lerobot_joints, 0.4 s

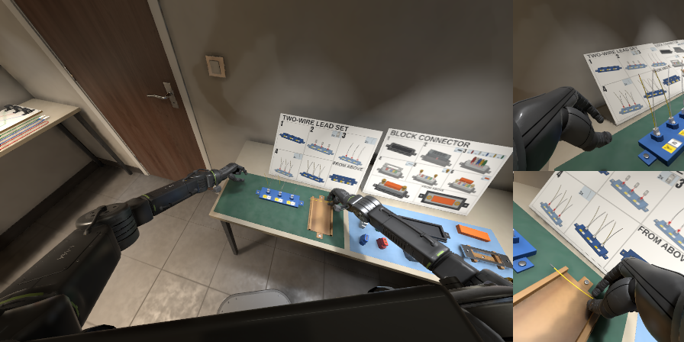R joints -4 54 -23 93 30 -28 45, 469 -372 22, 13 19 -97, 98 -18 10, 1, tips 13 30 105, 14 49 105, 5 37 62, -9 34 55, -18 33 50. L joints 53 23 -86 56 -4 24 92, 593 -4 97, 3 -69 -73, -73 48 -48, 8, tips 13 -24 105, 13 -54 105, 5 -37 62, -8 -34 55, -18 -33 50. Torso joints 831. Base. Camera 130 -10 696, 63 -7 -77, -11 -99 0
{"right_j1.pos": -3.9, "right_j2.pos": 54.3, "right_j3.pos": -22.7, "right_j4.pos": 93.0, "right_j5.pos": 29.9, "right_j6.pos": -27.7, "right_j7.pos": 45.1, "right_grip.pos": 1, "right_thumb_x.pos": 12.8, "right_thumb_y.pos": 29.6, "right_thumb_z.pos": 104.7, "right_index_x.pos": 13.6, "right_index_y.pos": 48.7, "right_index_z.pos": 105.5, "right_middle_x.pos": 5.3, "right_middle_y.pos": 36.6, "right_middle_z.pos": 62.3, "right_ring_x.pos": -8.7, "right_ring_y.pos": 33.8, "right_ring_z.pos": 55.5, "right_little_x.pos": -18.4, "right_little_y.pos": 33.2, "right_little_z.pos": 50.3, "left_j1.pos": 53.1, "left_j2.pos": 23.1, "left_j3.pos": -85.7, "left_j4.pos": 55.9, "left_j5.pos": -4.0, "left_j6.pos": 24.4, "left_j7.pos": 91.5, "left_grip.pos": 10, "left_thumb_x.pos": 12.6, "left_thumb_y.pos": -24.2, "left_thumb_z.pos": 104.8, "left_index_x.pos": 12.9, "left_index_y.pos": -53.5, "left_index_z.pos": 105.3, "left_middle_x.pos": 5.2, "left_middle_y.pos": -36.9, "left_middle_z.pos": 62.2, "left_ring_x.pos": -8.3, "left_ring_y.pos": -34.2, "left_ring_z.pos": 55.4, "left_little_x.pos": -17.8, "left_little_y.pos": -33.0, "left_little_z.pos": 50.0, "t1.pos": 830.9, "forward.pos": 0.0, "left.pos": 0.0, "turn_left.pos": 0.0}

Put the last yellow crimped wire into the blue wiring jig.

{"right_j1.pos": -3.8, "right_j2.pos": 53.8, "right_j3.pos": -22.8, "right_j4.pos": 92.5, "right_j5.pos": 29.5, "right_j6.pos": -27.6, "right_j7.pos": 45.0, "right_grip.pos": 1, "right_thumb_x.pos": 13.0, "right_thumb_y.pos": 29.9, "right_thumb_z.pos": 104.8, "right_index_x.pos": 13.6, "right_index_y.pos": 48.8, "right_index_z.pos": 105.4, "right_middle_x.pos": 5.3, "right_middle_y.pos": 36.6, "right_middle_z.pos": 62.4, "right_ring_x.pos": -8.8, "right_ring_y.pos": 33.8, "right_ring_z.pos": 55.5, "right_little_x.pos": -18.2, "right_little_y.pos": 33.2, "right_little_z.pos": 50.4, "left_j1.pos": 53.1, "left_j2.pos": 23.1, "left_j3.pos": -85.6, "left_j4.pos": 55.9, "left_j5.pos": -4.0, "left_j6.pos": 24.4, "left_j7.pos": 91.5, "left_grip.pos": 11, "left_thumb_x.pos": 13.3, "left_thumb_y.pos": -24.4, "left_thumb_z.pos": 104.9, "left_index_x.pos": 12.7, "left_index_y.pos": -53.9, "left_index_z.pos": 105.3, "left_middle_x.pos": 5.0, "left_middle_y.pos": -36.4, "left_middle_z.pos": 61.3, "left_ring_x.pos": -8.3, "left_ring_y.pos": -34.2, "left_ring_z.pos": 55.4, "left_little_x.pos": -17.7, "left_little_y.pos": -33.1, "left_little_z.pos": 49.6, "t1.pos": 830.9, "forward.pos": 0.0, "left.pos": -0.1, "turn_left.pos": 0.0}
